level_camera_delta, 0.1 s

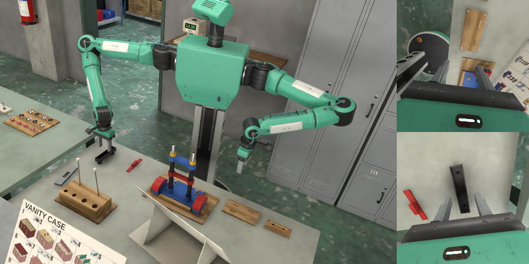R -397 1064 1388, -1 100 0, -88 -1 47, 52. L 291 901 1113, -1 100 1, -46 0 -89, 60. Base. Camera 1141, 6 55 83, 99 -10 0

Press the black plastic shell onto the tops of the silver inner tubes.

R502520500 L500500500 B500500500
